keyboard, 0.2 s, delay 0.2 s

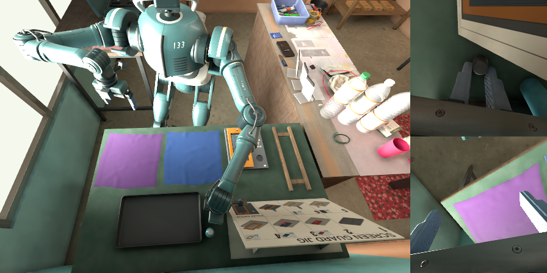R -327 619 498, 0 100 0, 97 0 -24, 110. L 67 780 106, 1 100 0, -13 0 -99, 19. Base. Camera 798, 3 87 49, 100 -4 0

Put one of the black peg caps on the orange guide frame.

L> x19
